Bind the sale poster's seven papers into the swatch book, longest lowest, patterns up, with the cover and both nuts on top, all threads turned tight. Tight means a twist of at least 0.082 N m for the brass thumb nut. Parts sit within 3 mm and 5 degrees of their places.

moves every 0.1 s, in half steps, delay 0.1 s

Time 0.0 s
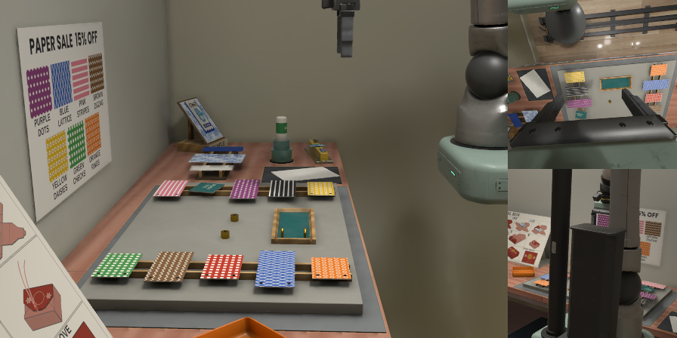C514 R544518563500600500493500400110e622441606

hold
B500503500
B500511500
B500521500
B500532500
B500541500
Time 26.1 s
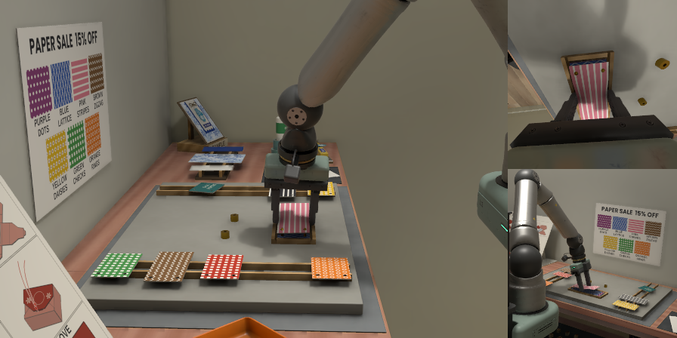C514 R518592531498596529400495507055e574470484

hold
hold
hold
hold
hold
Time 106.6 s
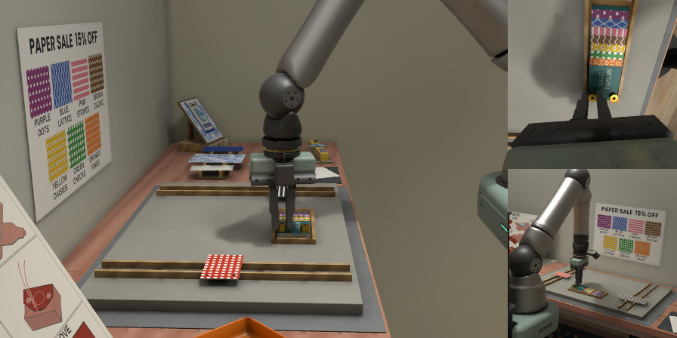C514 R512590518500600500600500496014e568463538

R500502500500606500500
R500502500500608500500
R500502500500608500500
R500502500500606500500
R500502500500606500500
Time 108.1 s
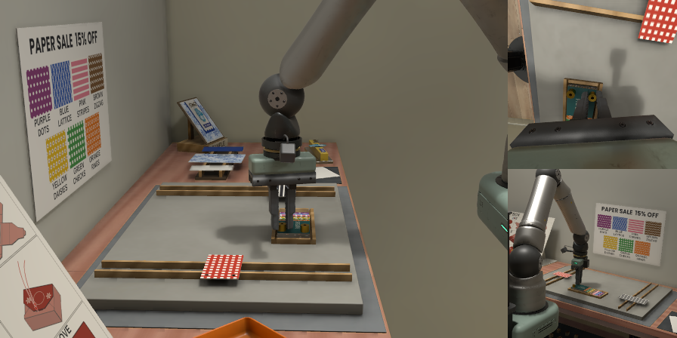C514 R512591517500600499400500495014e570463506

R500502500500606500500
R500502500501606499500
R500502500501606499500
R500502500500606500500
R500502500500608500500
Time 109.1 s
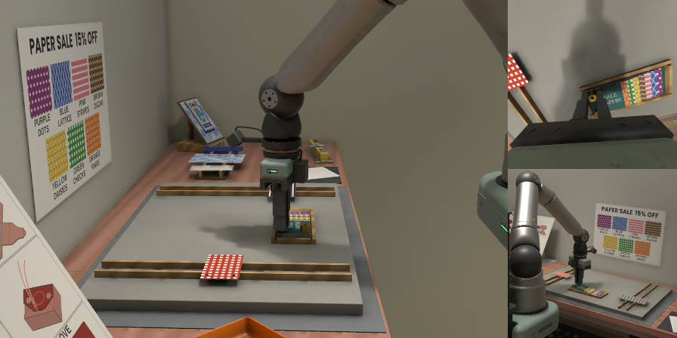C514 R512591518500600500539500592014e571473482

hold
hold
R500502500500500500510
R500502500500500500506
hold
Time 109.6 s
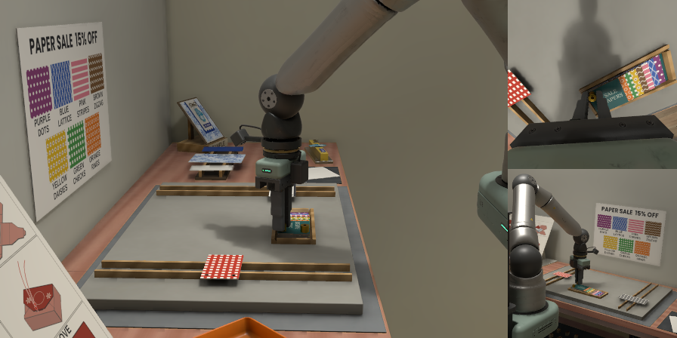C514 R512591518500600500547500588024e571475480

hold
R500500500500492500500
R500500500500454500500
R500498500500414500500
R500498500500396500500
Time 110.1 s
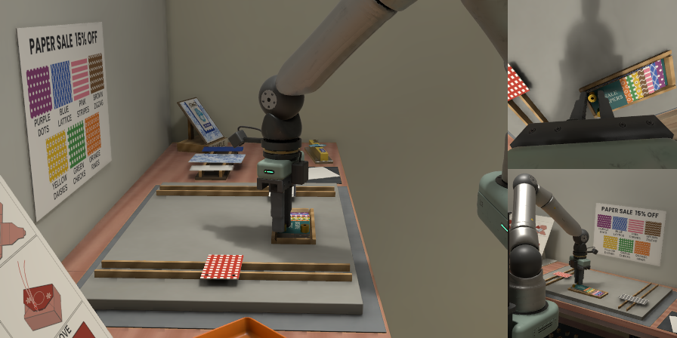C514 R512591517500600500534500594020e571474481

R501498499500394500500
R500500500500394500500
R500500500500392500500
R500500500500394500500
R500500500500394500500
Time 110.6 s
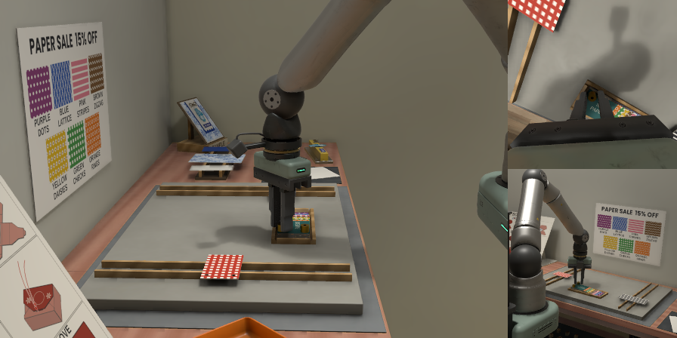C514 R512591517500600500438500579020e570468493

R501500499500394500500
R500498500500394500500
R501500501500394500500
R500500500500394500500
R501500499499394499500
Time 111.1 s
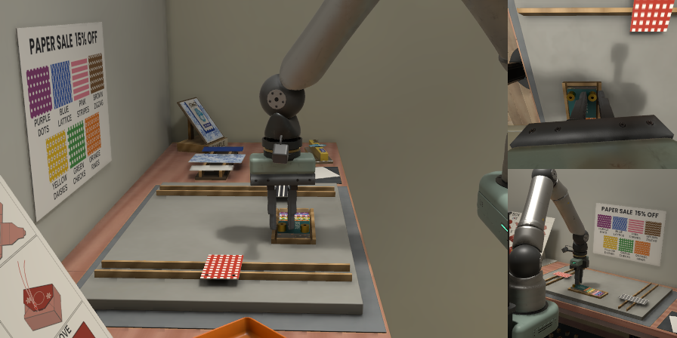C514 R512591517500600500401500489020e570464504

R500500500500394500500
R499500501500394500500
R501500501500394500500
R501500501500392500500
R500500500500392500500
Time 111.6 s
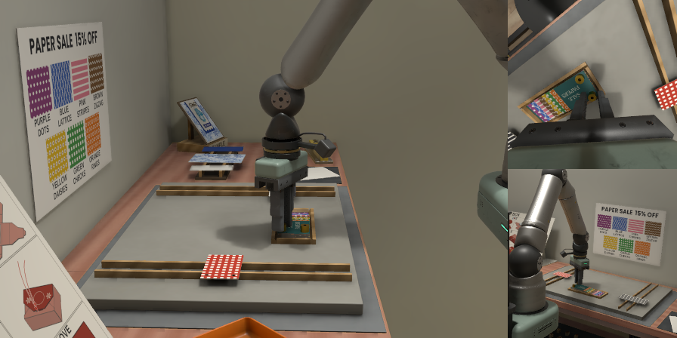C514 R512591517500600500457500410020e569462515

R500500500500394500500
R500500500500394500500
R500500500500394500500
R499500501500394500500
R500500500500394500500
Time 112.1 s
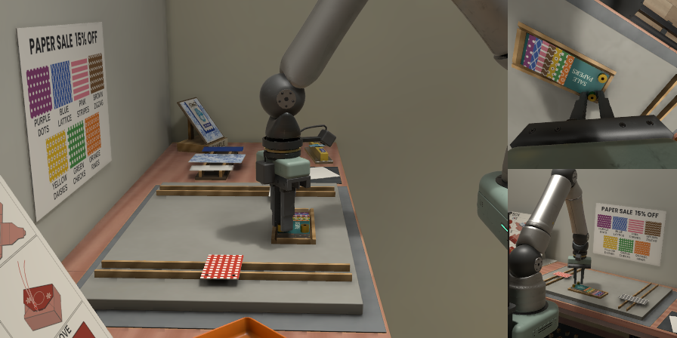C514 R512591517500600500554500416020e569462526

R500500500500394500500
R500502500500394500500
R500500500500394500500
R500500500500392500500
R499500501500394500500
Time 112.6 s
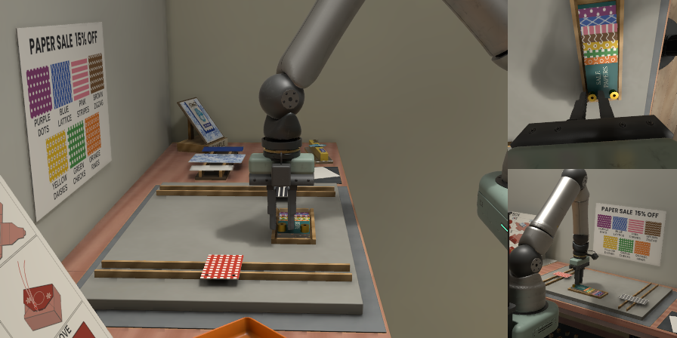C514 R512591517500600500600500502020e568463536

R500500500500394500500
R500500500500394500500
R500502500500394500500
R500500500500394500500
R500500500500394500500e499514534
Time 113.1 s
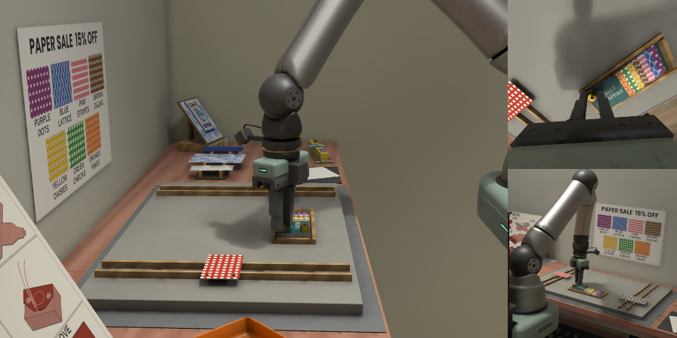C514 R512591518500600500551500586020e567467547

R501500499500394500500
R500500497500394500500
R500500500500400500500e495526547
R499500501500438500500
R500502500499478499500
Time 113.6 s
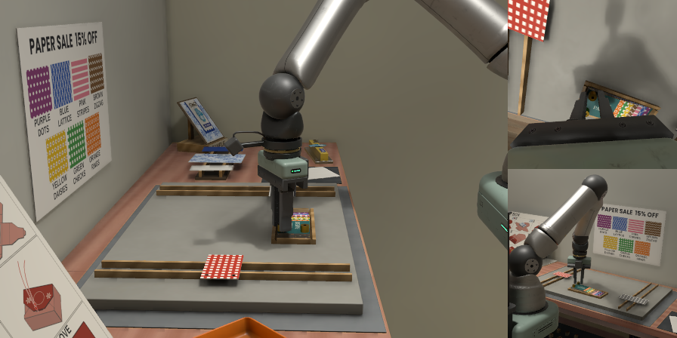C514 R512590517500600501455499589020e566472558

hold
R500500500
R500498500499502501493
R500500500
R500500500500500500494
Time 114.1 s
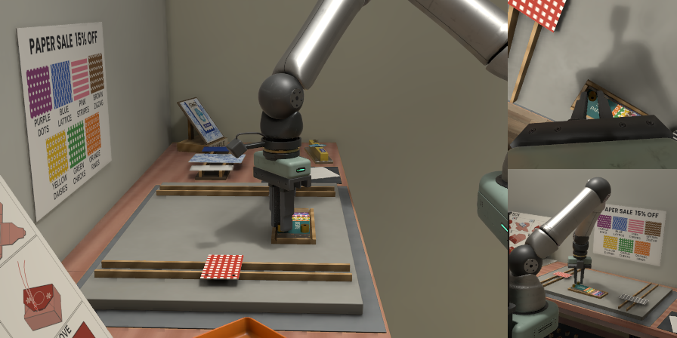C514 R512591517500600500447500585015e566473560

hold
R500500500500508500500
R500502500500546500500
R500504500501586499500
R500504500501604499500
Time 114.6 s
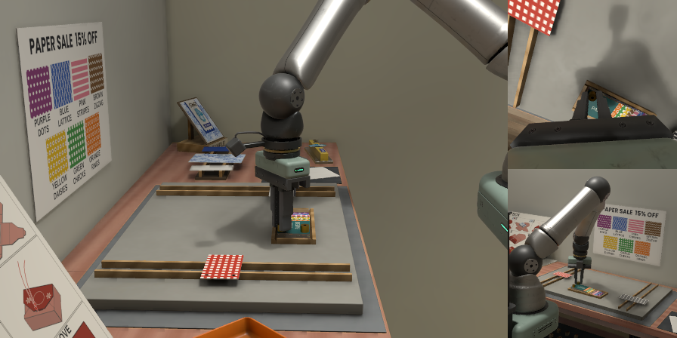C514 R512591517500600499460500592015e566472558

R500504500500606500500
R501504501501608501500
R501504501501608499500
R501504501501606499500
R501504501500608500500
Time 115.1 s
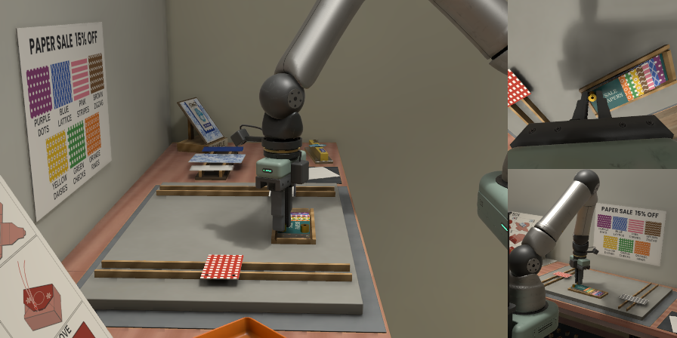C514 R512591517500600500555500583015e567466547

R501504501500608500500
R501504501501608499500
R500504500501608499500
R500504500500608500500
R501504501500606500500
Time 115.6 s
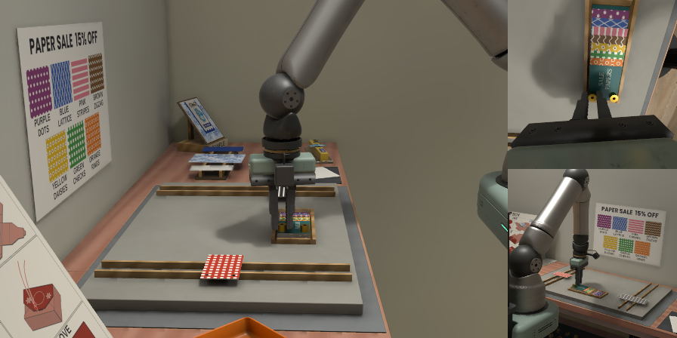C514 R512591518500600500600500496015e568463536

R501504501500608500500
R500504500500608500500
R500504500500608500500
R500504500499608499500
R500504500499608499500
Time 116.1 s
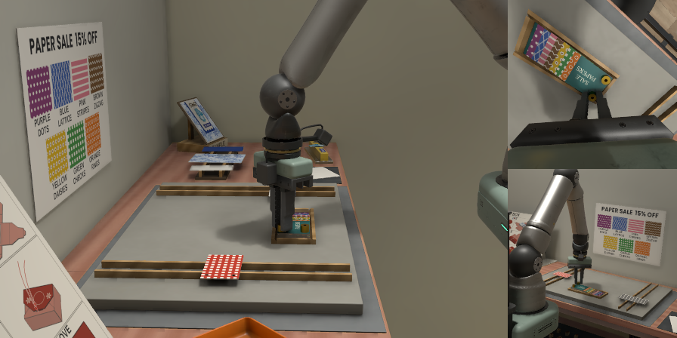C514 R512591517500600500550500413015e568462525

R500504500500608500500
R500504500500608500500
R500504500500608500500
R500504500500606500500
R500504500500606500500
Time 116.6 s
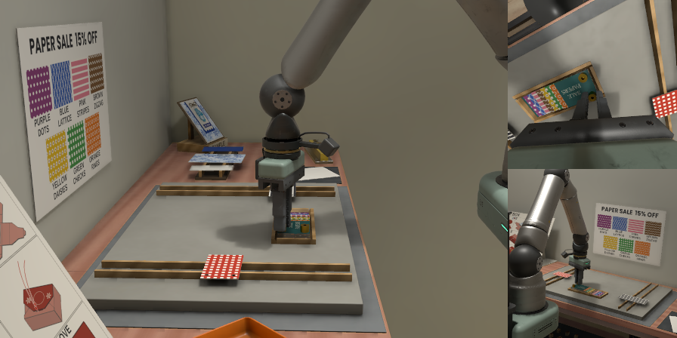C514 R512591517500600500452500412015e569462515

R500504500500608500500
R500504500500608500500
R500504500500608500500
R500504500500608500500
R500504500500608500500
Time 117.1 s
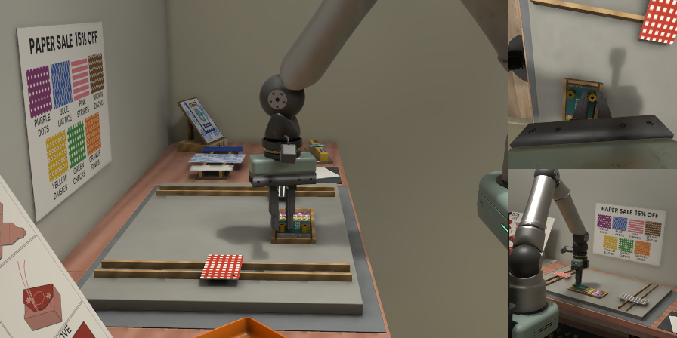C514 R512591517500600500400500495015e570464504

R500504500500608500500
R500504500500606500500
R500504500500606500500
R500504500500608500500
R500504500500608500500
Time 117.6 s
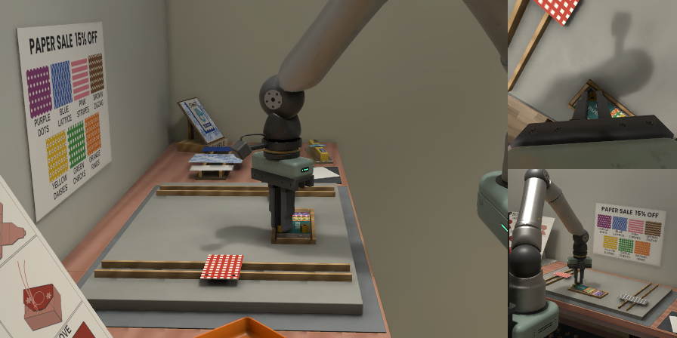C514 R512591517500600500443500582015e570467493

R500504500500608500500
R500504500500608500500
R500504500500600500500e502532453
R500504500500562500500
R500504500500522500500
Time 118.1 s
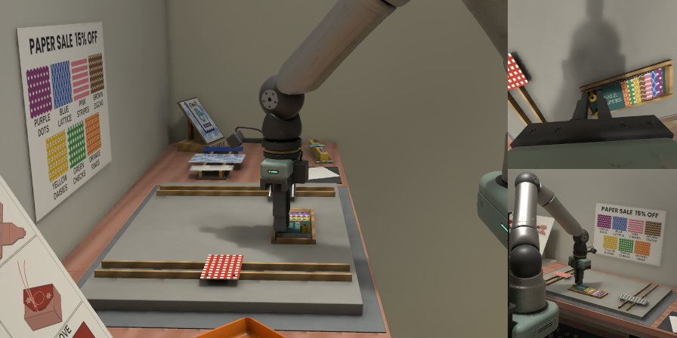C514 R512591517500600500538500592015e571474482

hold
hold
R500504500500500500510
R500504500500500500506
hold
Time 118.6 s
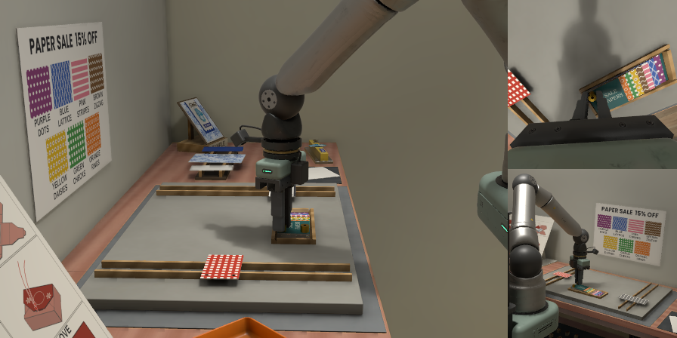C514 R512591517500600500547500588017e571475480

hold
R500500500500492500500
R500498500500454500500
R500496500500414500500
R500498500500396500500
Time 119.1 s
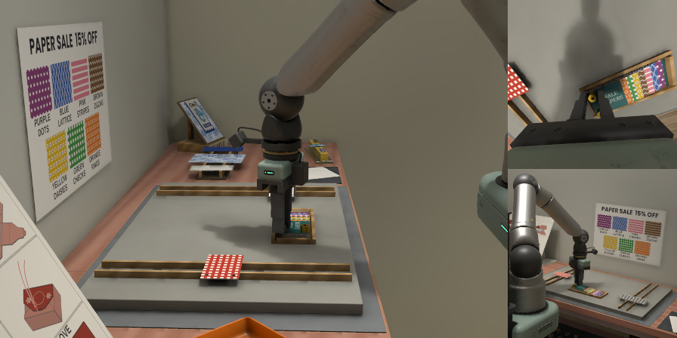C514 R512591517500600500533500594021e571474482

R500500500500394500500
R500500500500394500500
R501500499500392500500e497482536
R501500499500392500500
R500500500500394500500
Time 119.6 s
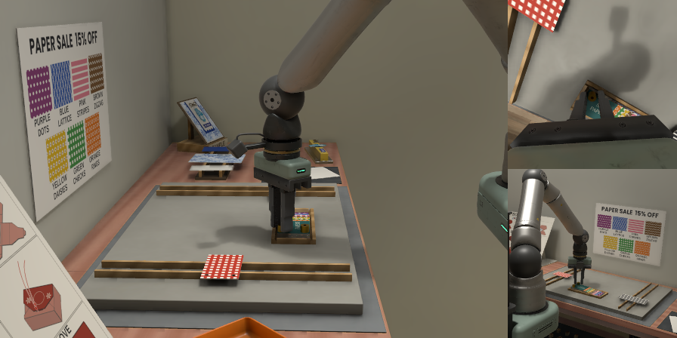C514 R512591517500600500438500579021e571468492

R500500500500394500500
R500500500500394500500
R501498501500394500500
R500500500499394499500
R500500500500394500500
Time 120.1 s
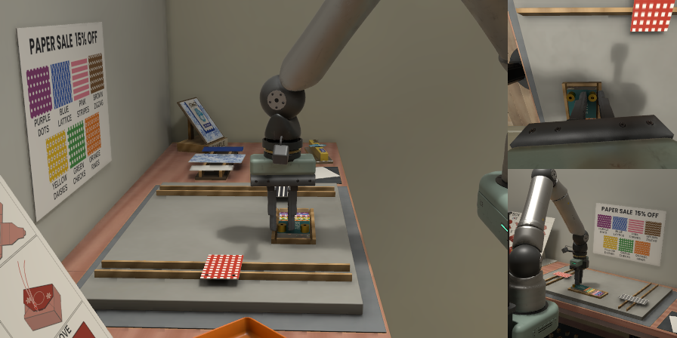C514 R512591517500600500401500489021e570464504

R500500500500394500500
R503500500500392500500
R500500500500392500500
R500500500500394500500
R499500501500394500500
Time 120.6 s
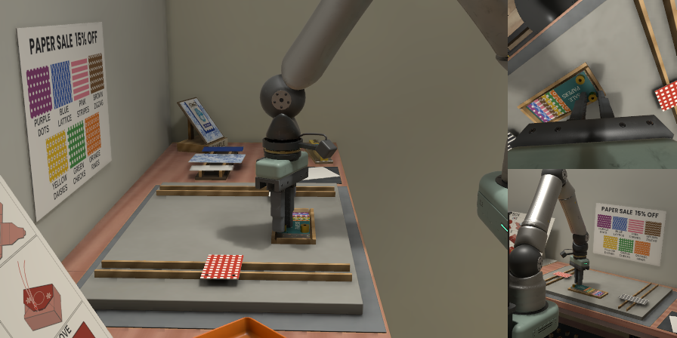C514 R512591517500600500457500410021e569462515

R500500503500394500500
R500500500500394500500
R500500500500394500500
R500500500500394500500
R500500500500394500500
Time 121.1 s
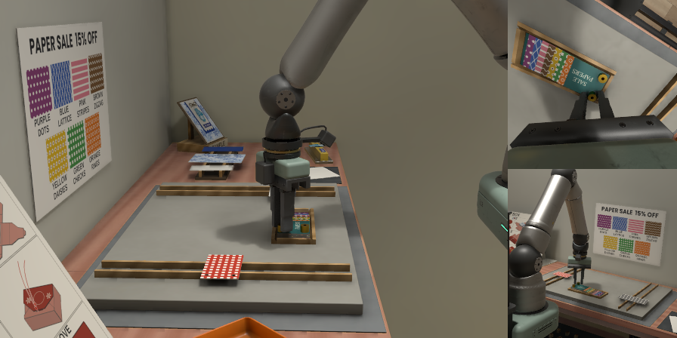C514 R512591517500600500554500416021e568462525

R500500500500392500500
R499500501500394500500
R499500501500394500500
R500500500500394500500
R500502500500394500500
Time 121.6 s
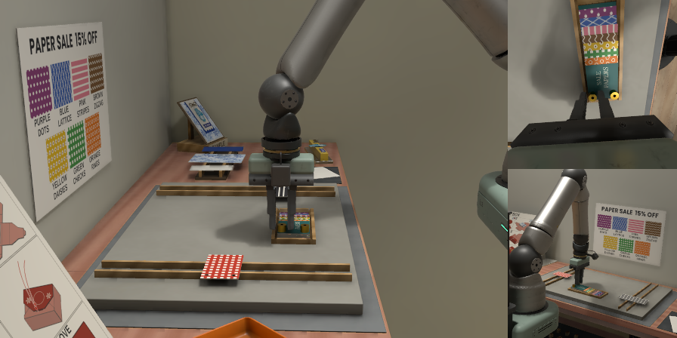C514 R512591518500600500600500502021e568463536

R500502500500394500500
R500500500500394500500
R501500499500394500500
R500500500500394500500
R500500500500394500500e499514534
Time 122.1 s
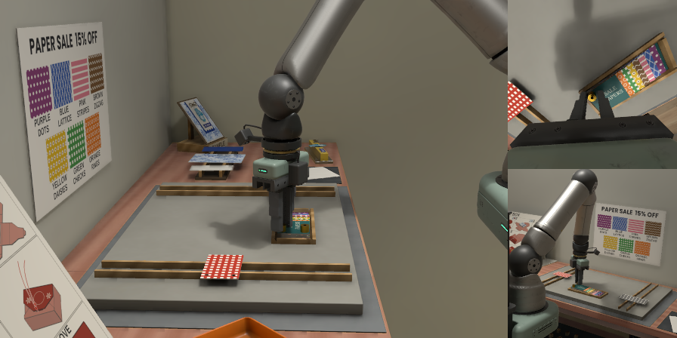C514 R512591517500600500551500586021e567467547

R500500500500394500500
R500500497500394500500
R500502500499400499500
R500500500499438499500e497520536
hold
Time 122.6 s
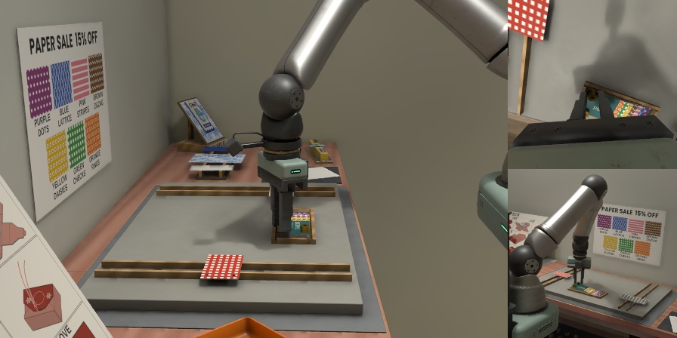C514 R512591517500600500455500589021e566472557

R500500500500498500500
hold
R500500500500500500493
hold
R500500500500500500495
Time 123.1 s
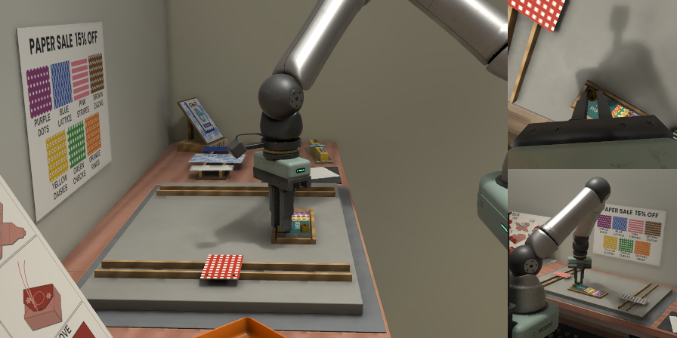C514 R512591517500600500447500585014e566473559

hold
R500500500500508500495
R500502500500546500500
R500502500500586500500
R500502500500604500500
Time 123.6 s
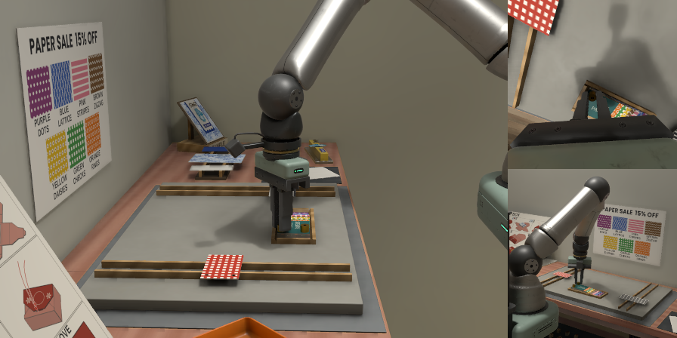C514 R512591517500600500460500592014e566472558

R500502500501606501500
R500502500501606501500
R501502501500608500500
R501502501500608500500
R500502500500608500500
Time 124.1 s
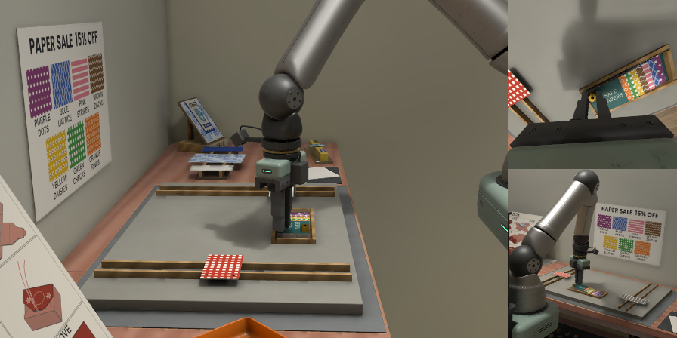C514 R512591517500600500556500583014e567466547

R500502500500606500500
R500502500500606500500
R500502500500606500500
R500502500501606499500
R500502500501608499500
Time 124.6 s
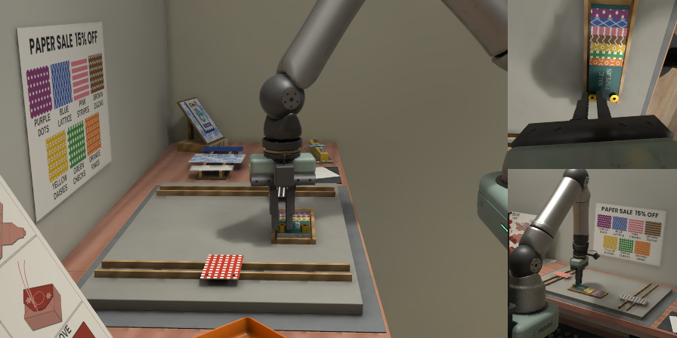C514 R512591518500600500600500496014e568463536

R500502500500608500500
R501502499500606500500
R500502500500606500500
R500502500500608500500
R500502500500608500500
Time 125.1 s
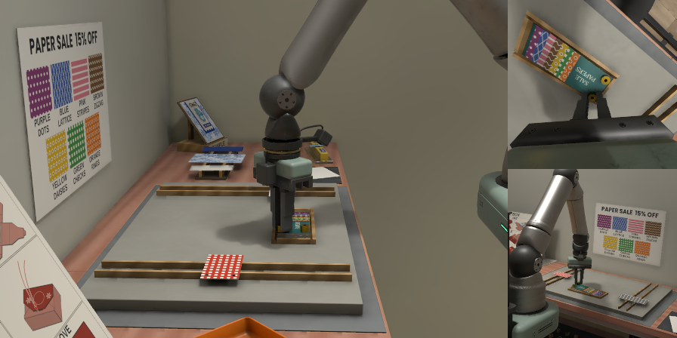C514 R512591517500600500548500413014e568462525

R500502500500606500500
R500502500500606500500
R500502500500606500500
R500502500500608500500
R499502499500608500500
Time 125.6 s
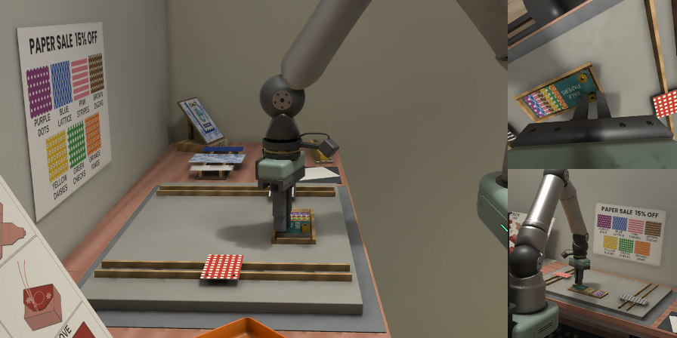C514 R512591517500600500451500413014e569462515

R499502499500606500500
R499502499500608500500
R500502500500608500500
R500502500500608500500
R500502500500608500500
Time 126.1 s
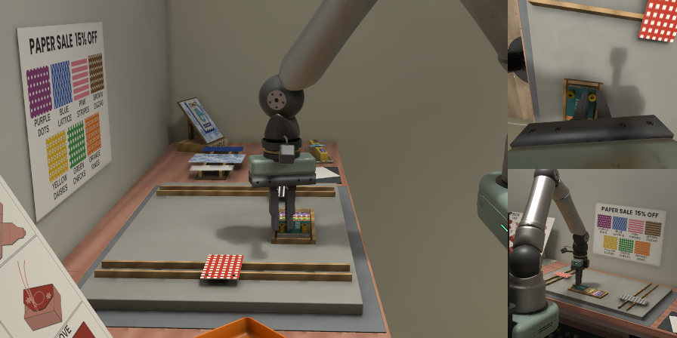C514 R512591517500600500400500496014e570464504

R500502500500608500500
R500502500500610500500
R500502500500610500504
R500502500500608500500
R500502500500606500500
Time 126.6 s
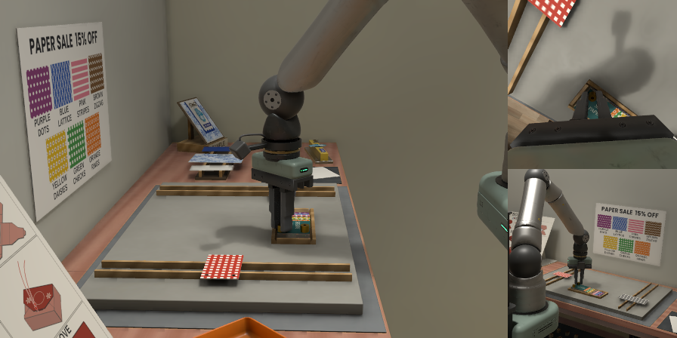C514 R512591517500600500445500584015e570468493

R500502500500600500500
R500502500501564499500
hold
R500502500500502500504
hold
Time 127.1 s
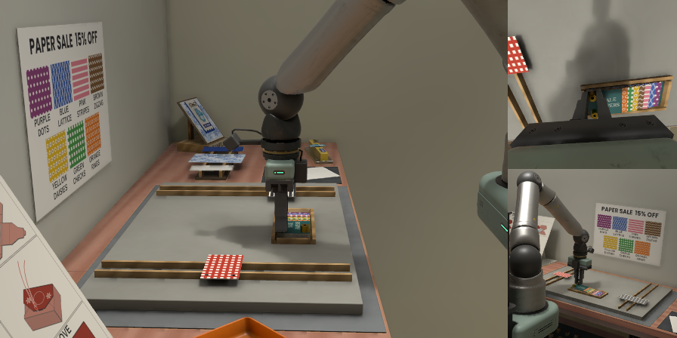C514 R512591517500600500511500599014e571472485

hold
hold
R501502499500542500500
R503504500500578500500e501526460
R500502500500558500500
R500502500
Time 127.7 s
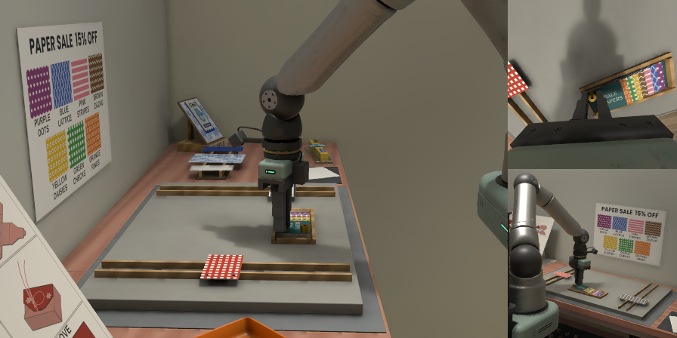C514 R512591517500600500543500590015e571474481

hold
hold
R500502500500502500510
R500502500500502500508
hold
hold
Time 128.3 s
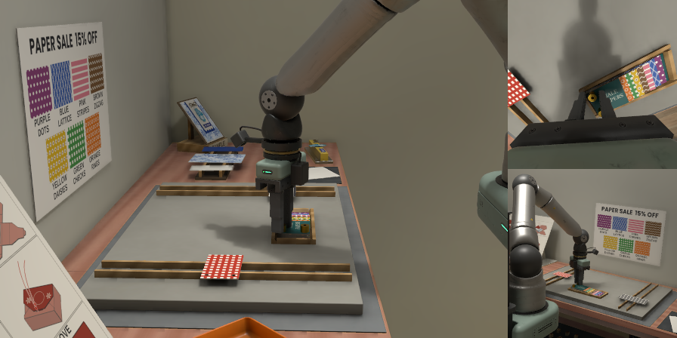C514 R512591517500600500547500588022e571475480

R500490500e505502491
R500472500e515502481
R500448500e525490482
R500426500e533484481
R500422500e534486480
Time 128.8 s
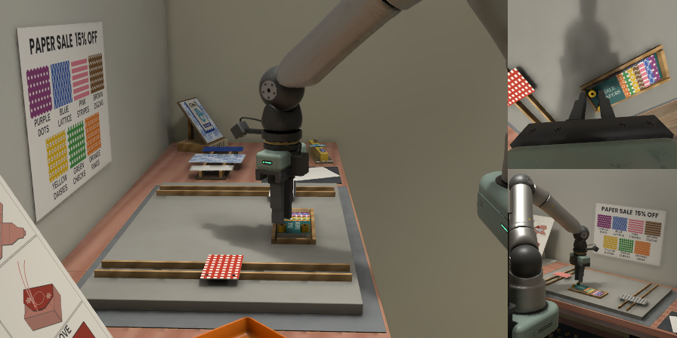C514 R512585517500600500547500588022e574475477

R500440500e526494483
R500462500e514498488
R500484500e504502493
Re500502497
hold
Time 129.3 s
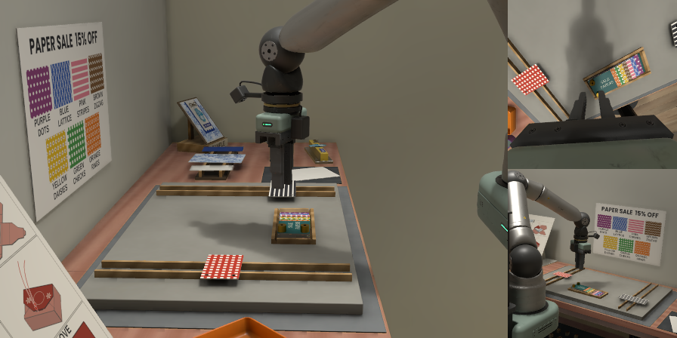C514 R512571518500600500547500588022e580473473

hold
hold
hold
hold
hold
